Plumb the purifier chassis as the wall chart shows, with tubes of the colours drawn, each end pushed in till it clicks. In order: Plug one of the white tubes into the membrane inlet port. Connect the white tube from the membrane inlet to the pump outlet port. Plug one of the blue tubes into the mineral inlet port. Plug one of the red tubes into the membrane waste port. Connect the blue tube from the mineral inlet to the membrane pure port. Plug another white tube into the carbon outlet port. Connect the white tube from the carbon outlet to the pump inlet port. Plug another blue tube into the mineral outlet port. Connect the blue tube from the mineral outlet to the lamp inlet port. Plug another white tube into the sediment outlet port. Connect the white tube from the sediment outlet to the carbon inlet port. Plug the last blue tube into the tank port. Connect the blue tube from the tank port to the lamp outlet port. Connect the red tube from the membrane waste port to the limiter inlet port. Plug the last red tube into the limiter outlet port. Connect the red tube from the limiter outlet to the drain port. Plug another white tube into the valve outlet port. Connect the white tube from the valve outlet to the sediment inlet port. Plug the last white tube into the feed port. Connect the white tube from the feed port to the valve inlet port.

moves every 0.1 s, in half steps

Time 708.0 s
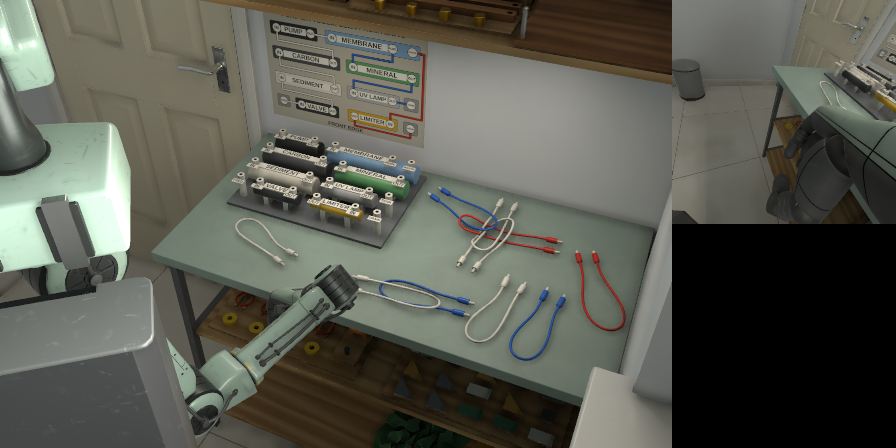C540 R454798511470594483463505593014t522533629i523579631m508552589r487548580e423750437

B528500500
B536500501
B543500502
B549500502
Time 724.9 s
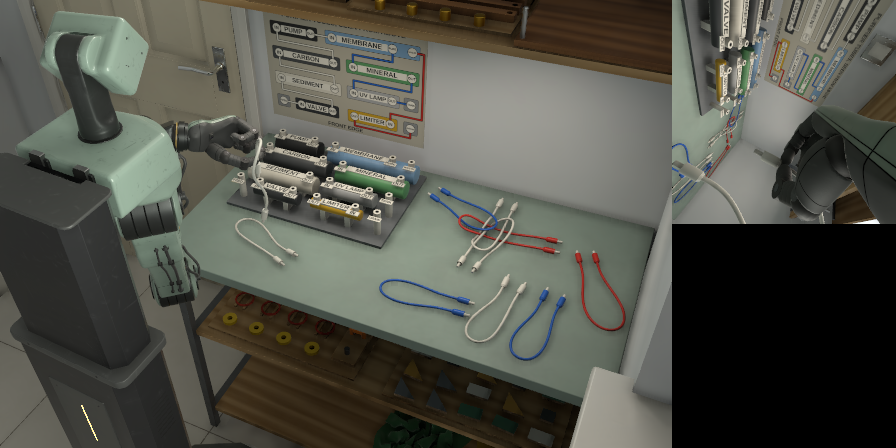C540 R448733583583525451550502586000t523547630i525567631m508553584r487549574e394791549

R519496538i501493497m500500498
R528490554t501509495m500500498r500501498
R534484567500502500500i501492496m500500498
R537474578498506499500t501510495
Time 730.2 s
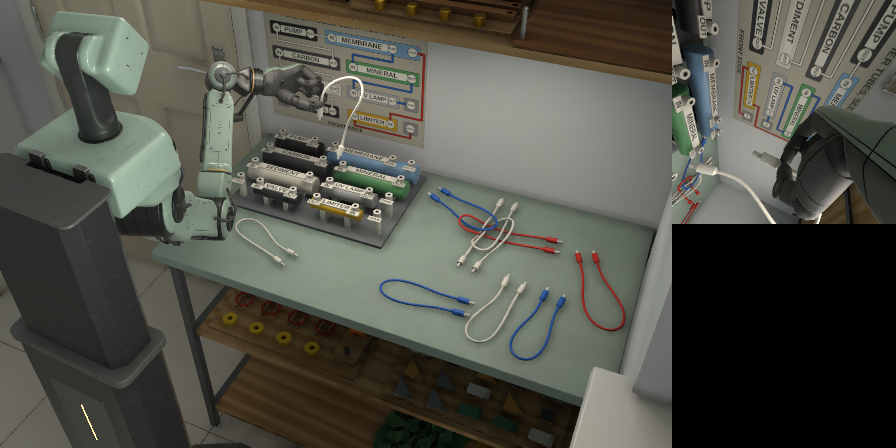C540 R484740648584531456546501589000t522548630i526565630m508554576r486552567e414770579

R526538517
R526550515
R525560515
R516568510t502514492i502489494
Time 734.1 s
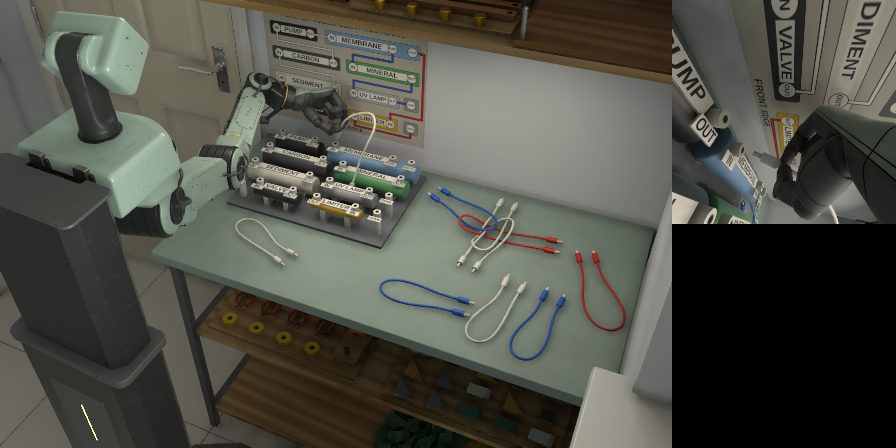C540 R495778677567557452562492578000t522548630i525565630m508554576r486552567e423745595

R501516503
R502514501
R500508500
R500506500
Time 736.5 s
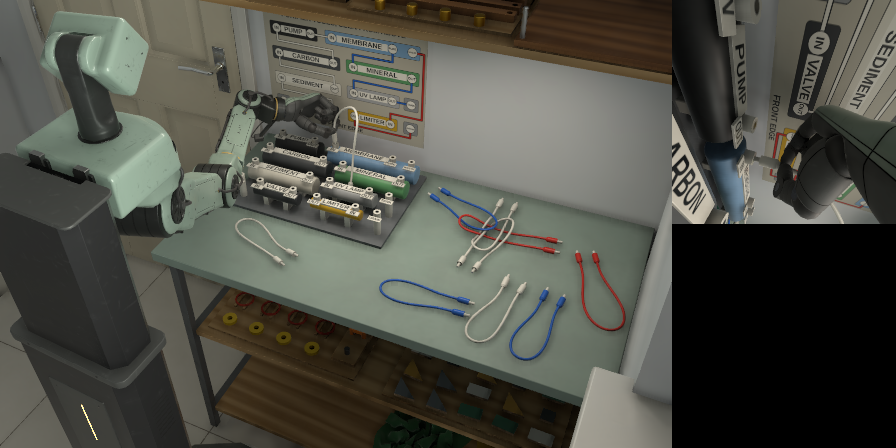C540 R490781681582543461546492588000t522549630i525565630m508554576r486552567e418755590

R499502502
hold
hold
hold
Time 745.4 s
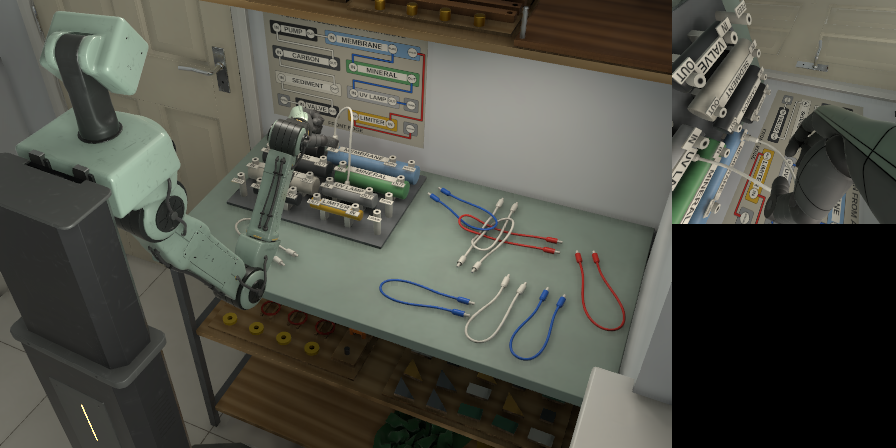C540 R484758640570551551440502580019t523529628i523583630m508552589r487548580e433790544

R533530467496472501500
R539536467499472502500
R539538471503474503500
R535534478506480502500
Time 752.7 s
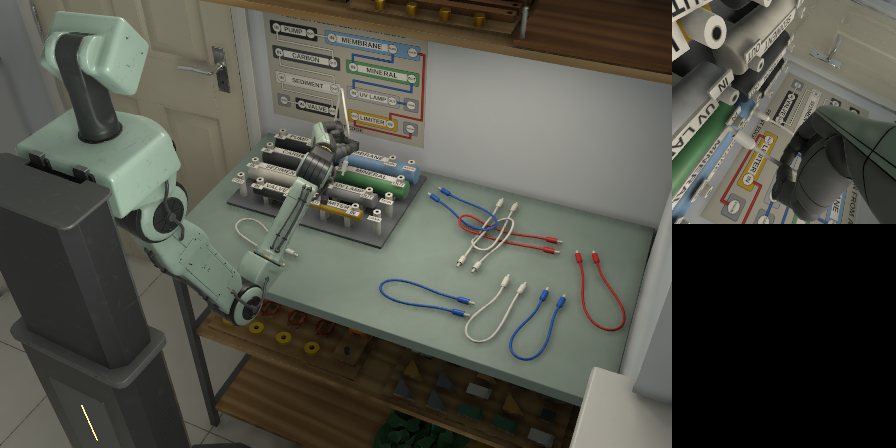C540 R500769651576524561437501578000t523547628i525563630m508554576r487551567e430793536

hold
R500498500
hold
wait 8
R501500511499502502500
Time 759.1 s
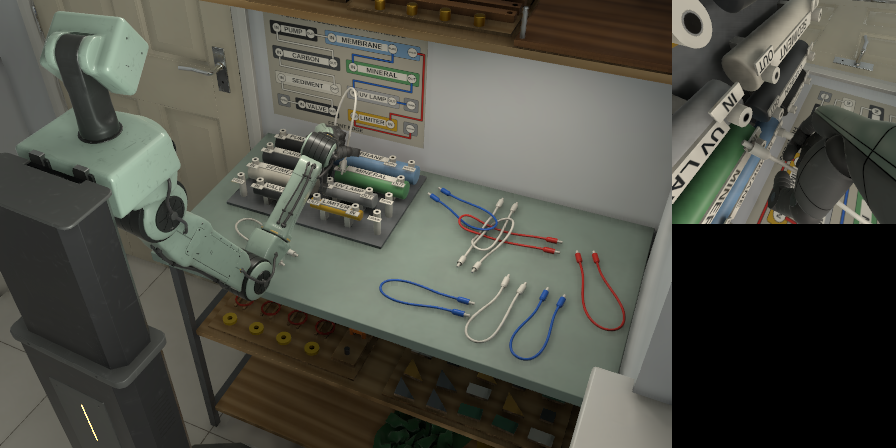C540 R498783662570548553434515574007t522537629i524575631m508552590r487549580e435787548

R500506500478488509500
R500506500478488509500
R500506500478488509500
R498506499478488509500
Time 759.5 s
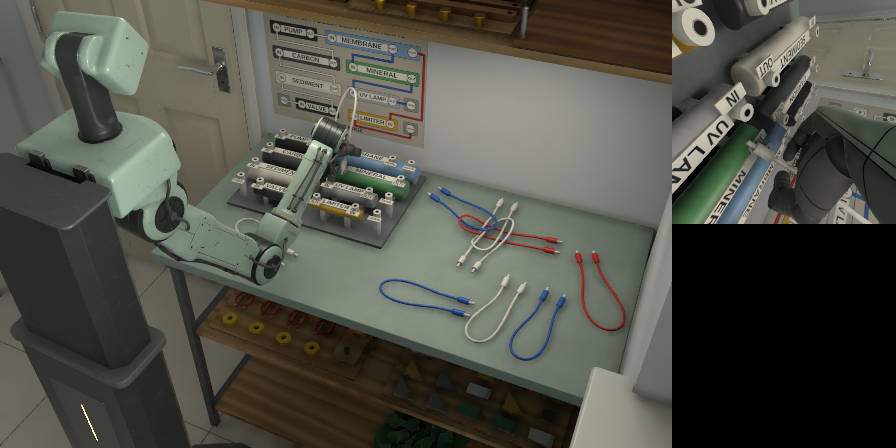C540 R498785662562561550427522564007t522537629i524575631m508552590r487549580e441781555

R498506499480490508500
R501502498487494506500
R501500498495498502500
R500500500
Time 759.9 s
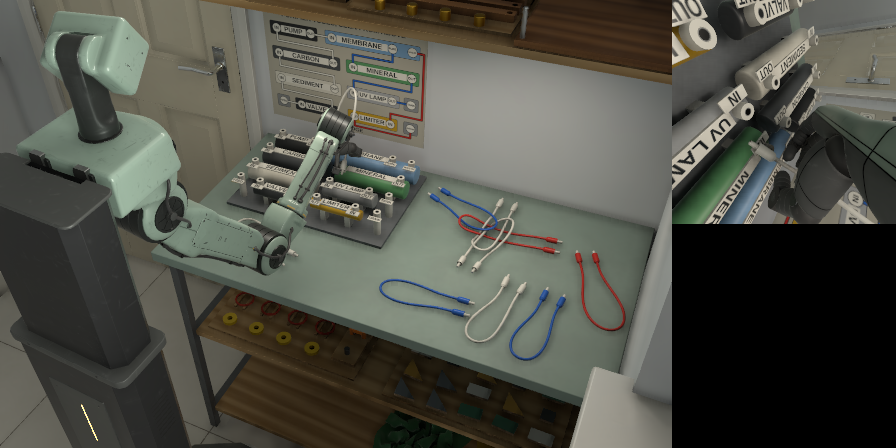C540 R498786661558567547423524560007t522537629i524575631m508552590r487549580e444777558

hold
hold
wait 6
R499504497
R498508495
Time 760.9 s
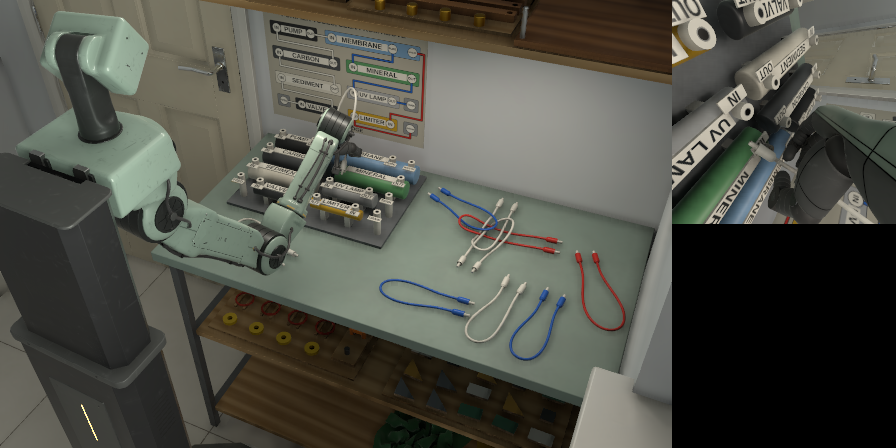C540 R498786661558567547424524560007t522537629i524575631m508552590r487549580e444777558

R497506497
hold
hold
hold
R499504497t500502500i501496500
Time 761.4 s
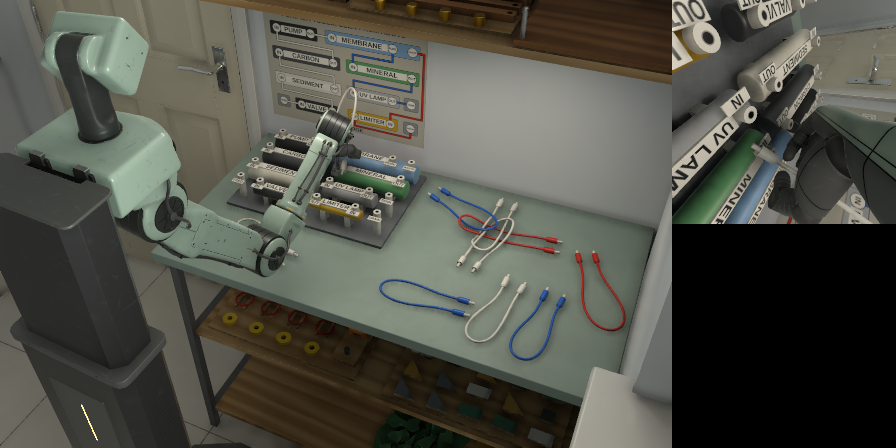C540 R497787661558567547424524560007t522537629i524575631m508552590r487549580e444778558

R497506497t500504500i501495500
R497504497i501495500
Rt500503500i500495500
Rt500503500i500495500
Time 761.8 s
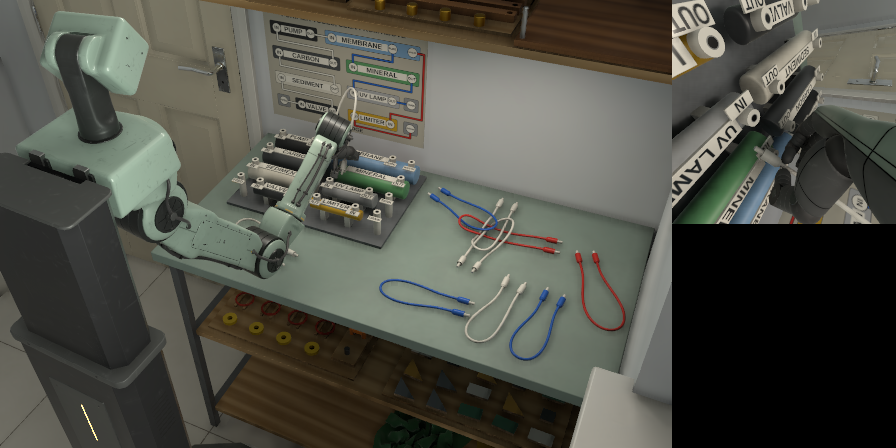C540 R497788660558567547424524560000t522541629i525569631m508552590r487549580e443779557

Rt500503500i501495500
Rt500504500i501495500
Rt500505499i501495499
R500494500t500506499i501494498
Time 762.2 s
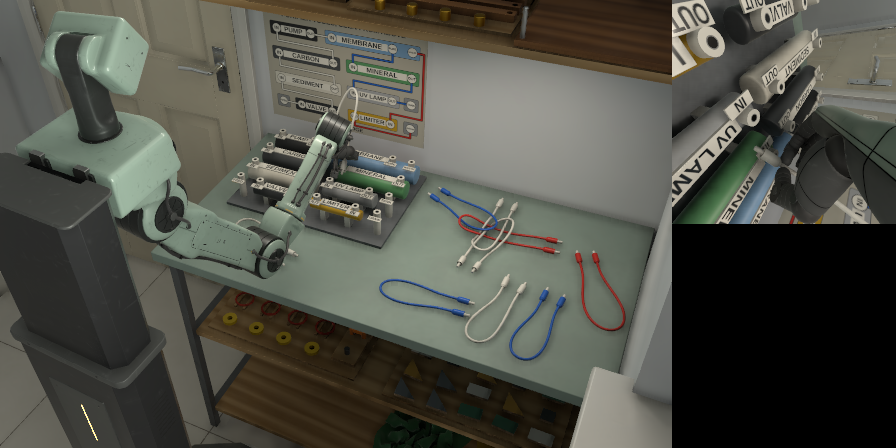C540 R497788660558567547424524560000t523543630i525565632m508552590r487549580e443779557

R500488500t501510494i502490494m500500498r500500499
R500480500t502519489i503482488m500500496r500500496
R500474500t503525483i504476482
R500470500t502521487i503480486m500500496r500500496
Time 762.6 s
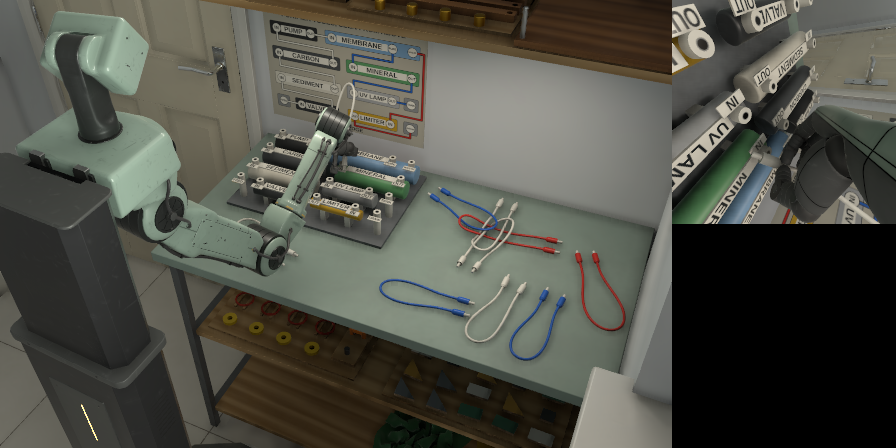C540 R497784660558567547424524560000t524545629i526564631m508552586r487549576e444777558

R500468500t501517491i503484490m500500496r500500497
R502478501t500512493i502488493m500500496r500500497
Rt500512494i502489494m500500496r500501497
Rm500500496r500501497
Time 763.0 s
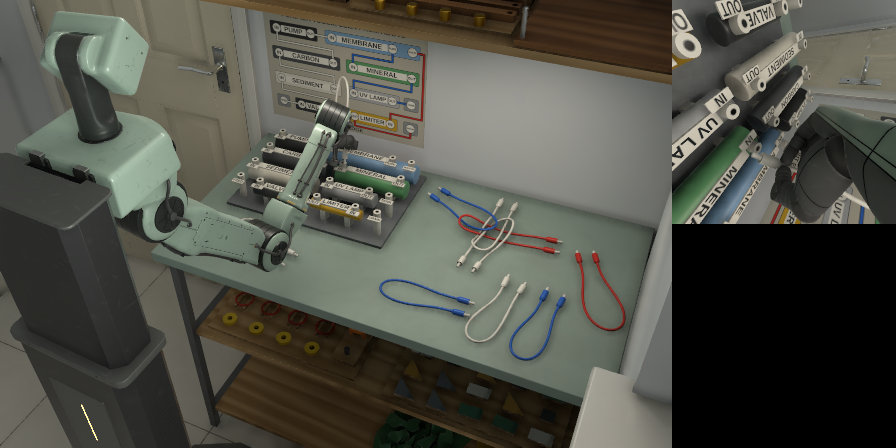C540 R497779660558567547424524560000t523545629i525564631m508552581r487549572e445776560

Rm500500496r500501497
Rm500500497r500501497
R498498499m500501498r500501497
R495488502500504500500r500501498
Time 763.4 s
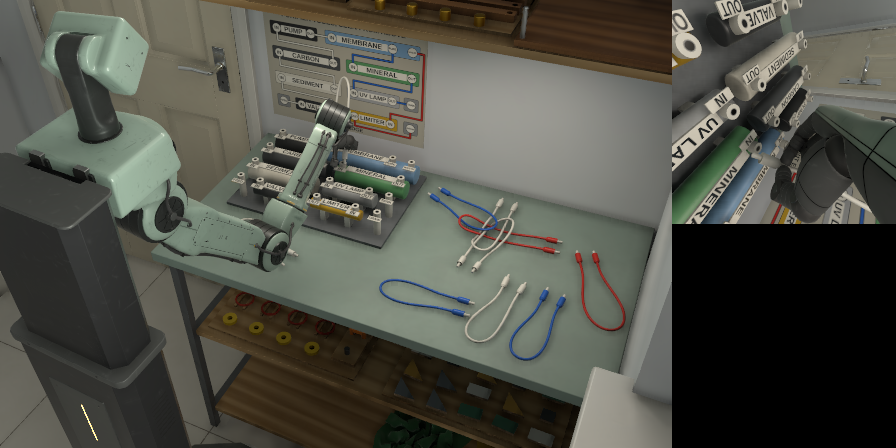C540 R497779660558567547424524560000t523545629i525564631m508553577r487551568e445776560

R493478508501510503500m500502499r500501499
R485472518503518503500m500501499
R480472527505524504500
R475474536505530504500t501513493i503487493
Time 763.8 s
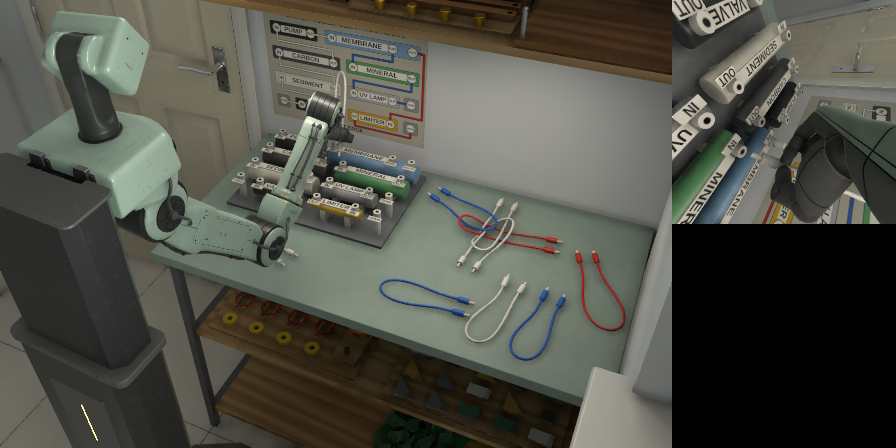C540 R494774664562567541431521569000t523545629i525564631m508554576r487552567e443775563

R470478545507534504500t500512493i502488493
R468484550510534501500t501514492i503486492
R470488555511534499500t501517490i503484490
R472494562511536498500t502519489i503482488
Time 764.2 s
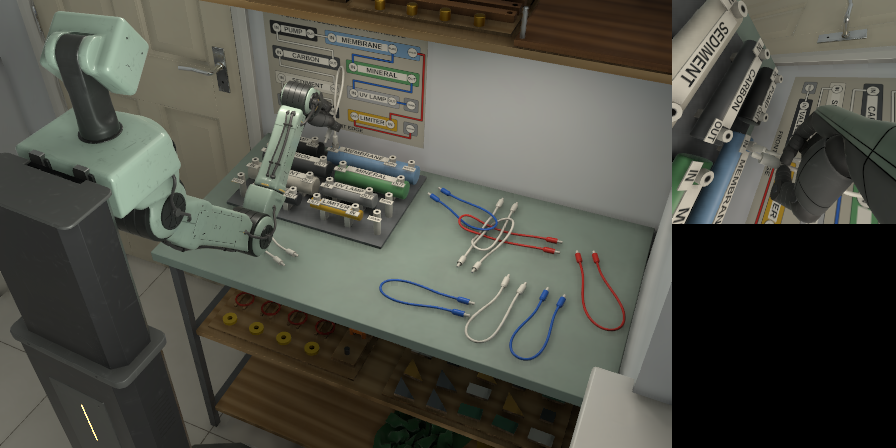C540 R488771674569567528451515586000t523545629i525563631m508554576r487552567e436772570

R475502566514536496500t502521487i504480486
R477510566514534496500t503523485i505478484
R480516563512530496500t503524485
R482522551511524493500i505478484
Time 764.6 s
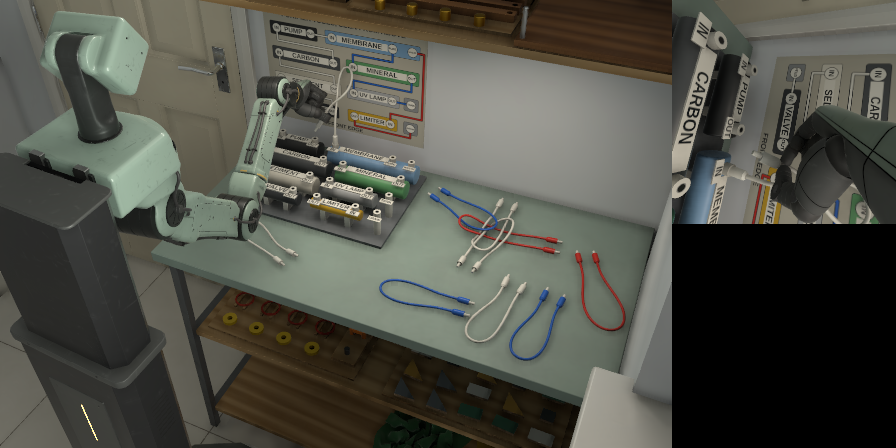C540 R484772687576564514476508597000t523545629i525563630m508554576r487552567e428768578

R489530538511518493500t503524485
R493532525508510496500
R495530513
R499518504
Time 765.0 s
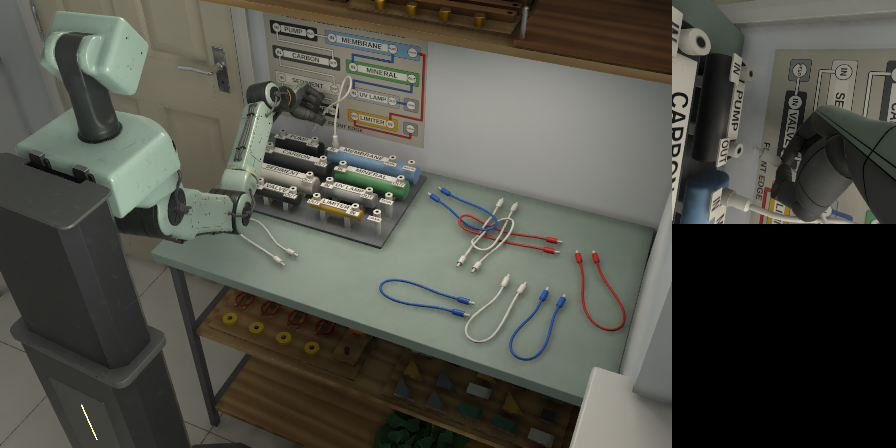C540 R482778694579561510485503599000t524546628i525563630m508554576r487552567e424767580

Rt502520488i504481488
Rt501516491i503485491m500501498r500501498
Rt500511494i502489494
Rm500500499r500500499
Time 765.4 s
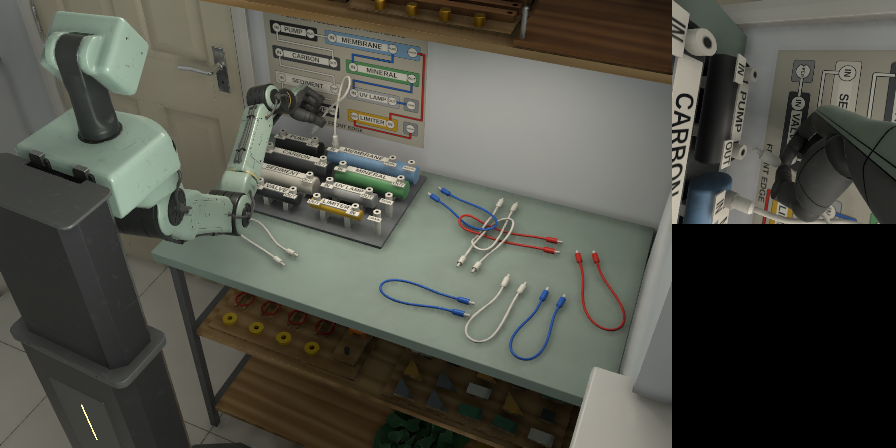C540 R482779693579561510485503599000t524546629i526563631m508555574r487552566e424767579

Rm500500501r500500501
hold
Rm500500501
hold
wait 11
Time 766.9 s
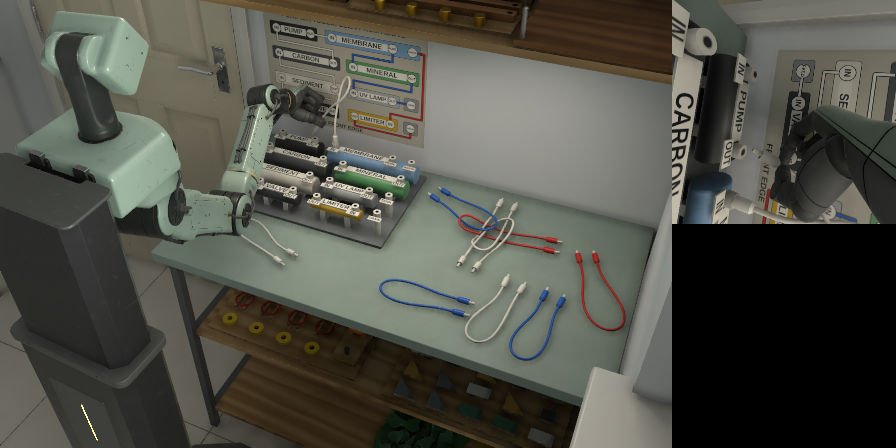C540 R482779693579561510484503599000t524545629i528563631m508555575r486552567e424767579

R500498500499494497500
R499494502499488496500
R499492504498482493500
R499494504498478493500
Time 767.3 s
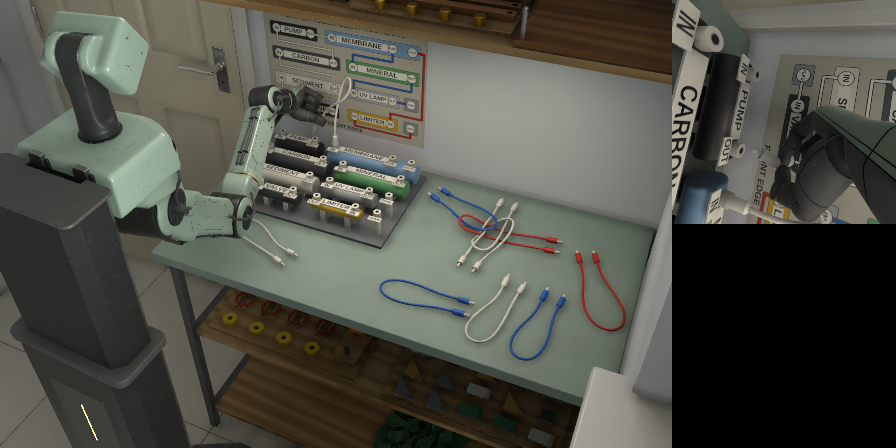C540 R482778694580558516476505597000t524545629i528563631m508555575r486552567e425768578

R499498504498474493500
R496502505496470492500t500513492i500488492r500499501
R499504504496472492500
R499506504498478493500t501516491i502485491
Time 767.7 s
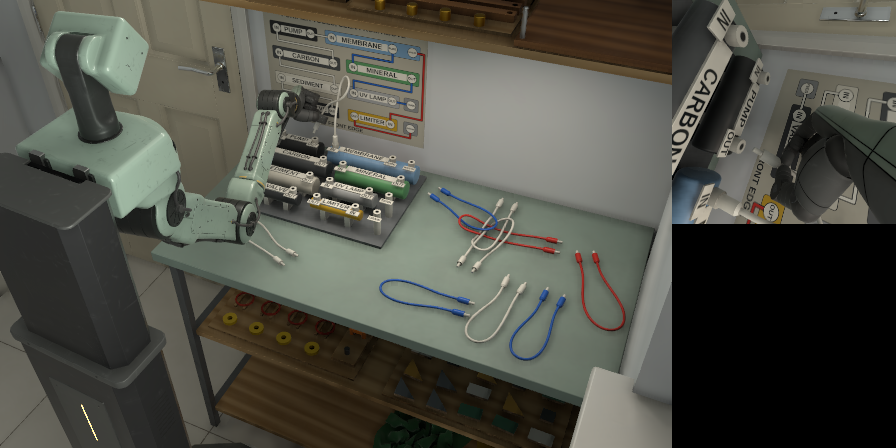C540 R482778696578554531458509590000t523545629i525563630m508555575r487552567e428770575

R499508504499484496500t501515492i503486492
R499506502499488497500t500512494i502489494r500501499
hold
R500502500500498500500
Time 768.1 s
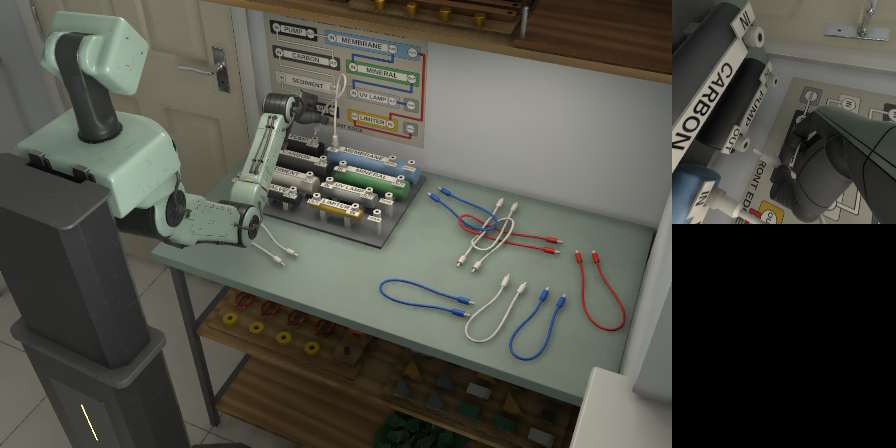C540 R481779697576552538450511586000t524545629i528563631m508555575r486552567e429771574

hold
hold
Rr500499501
hold
hold
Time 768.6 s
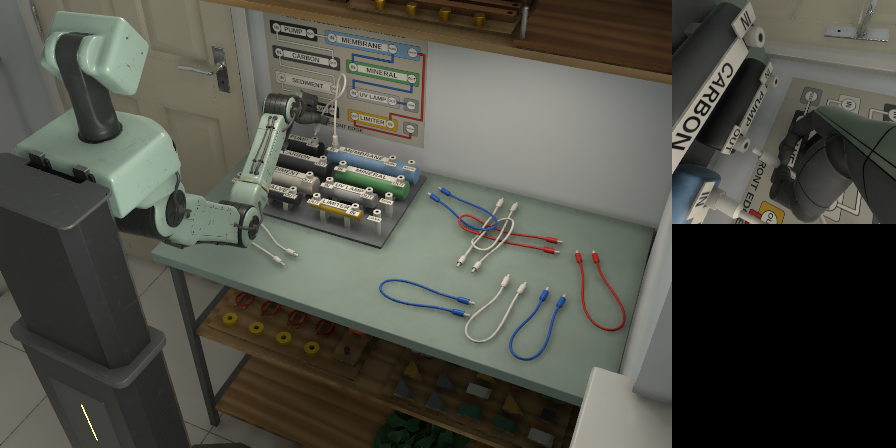C540 R481779697576552538450511586000t524545629i529563631m508555575r487552567e429771574

R500502500504500501500
R501506498506502502500
R501510498504502501500
R500510500
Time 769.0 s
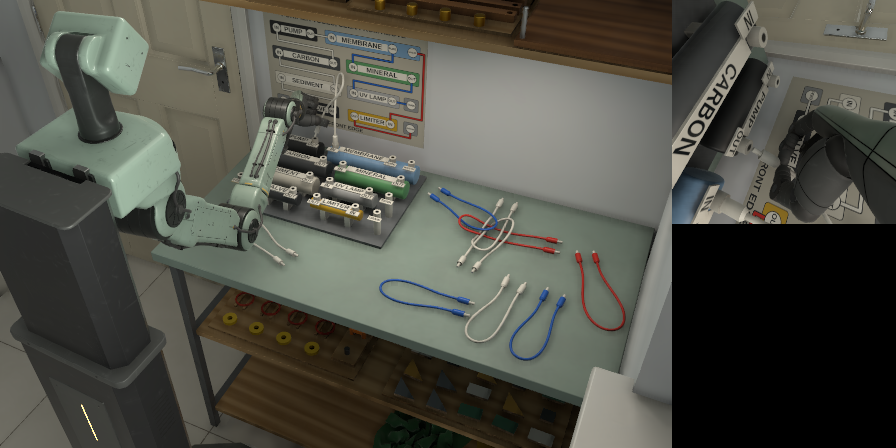C540 R481781696576552539450508586000t524545629i529563631m508555575r487552568e429772573

R500510500
R498508499
R498506499
R498504499503500499500
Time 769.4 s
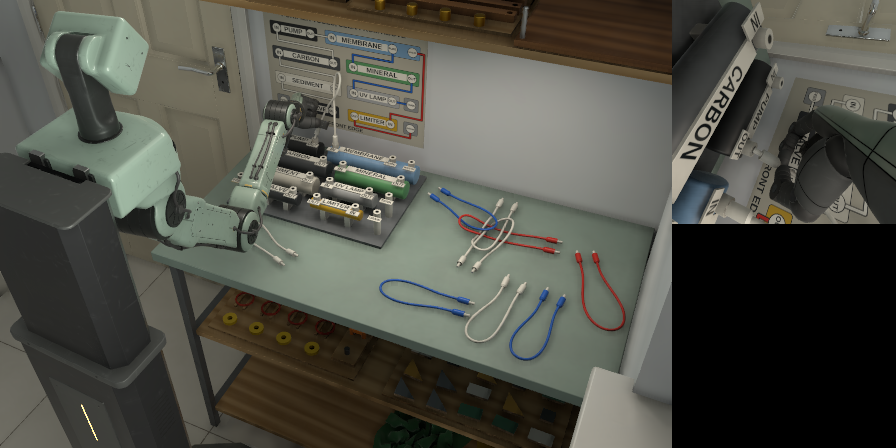C540 R481782696576552539450507586000t524545629i529563631m508555575r487552568e428773572

R498502495508502494500
R495498490517502489500
R493498489520502486500t500515492i499487491
R493498489522504486500t500517490i499485489
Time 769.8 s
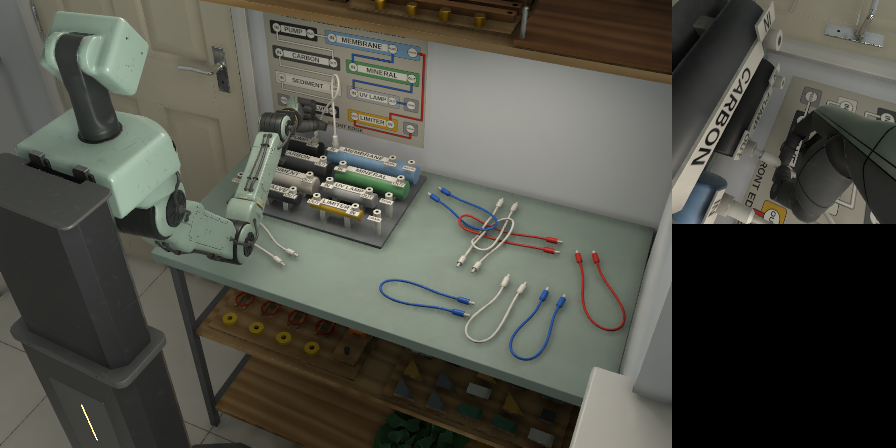C540 R480781695580540544452501588000t524545629i527563631m508555575r487552568e426778567

R493498489522504486500t501519489i501482488
R493498489522504484500t502521487i504480486
R493500489522504484500t502523486i504479485
R493500489519502488500t503524485i505478484
